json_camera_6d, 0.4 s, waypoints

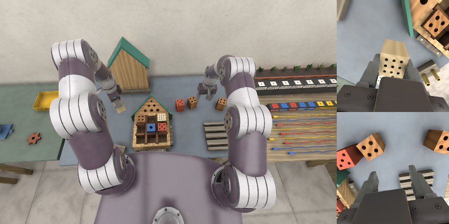R 215 -82 932, 0 49 87, 100 -5 3, 65. L -290 -57 872, -1 48 88, 48 77 -42, 49. Base. Camera 1751, 0 -49 -87
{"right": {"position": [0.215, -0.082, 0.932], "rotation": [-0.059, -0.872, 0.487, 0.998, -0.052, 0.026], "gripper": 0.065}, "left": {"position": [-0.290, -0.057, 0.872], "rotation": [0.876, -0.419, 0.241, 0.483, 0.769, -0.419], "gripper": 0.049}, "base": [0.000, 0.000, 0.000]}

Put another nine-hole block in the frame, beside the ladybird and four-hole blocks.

{"right": {"position": [0.215, -0.082, 0.932], "rotation": [-0.059, -0.872, 0.486, 0.998, -0.052, 0.026], "gripper": 0.065}, "left": {"position": [-0.176, 0.040, 0.831], "rotation": [0.995, -0.085, 0.054, 0.100, 0.867, -0.487], "gripper": 0.037}, "base": [0.000, 0.000, 0.000]}
